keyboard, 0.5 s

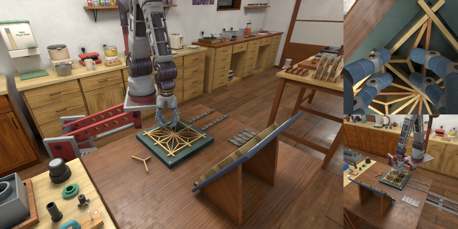R -31 480 746, 0 100 1, 100 0 -9, 23, tips 19 -19 146, 18 19 147, -18 19 147, -18 -20 147. Base. Camera 1335, -1 50 86, 100 2 0

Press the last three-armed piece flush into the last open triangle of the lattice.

> a44 r12 s99 q22 x1 middle 0 0 -1 ring 0 1 -1
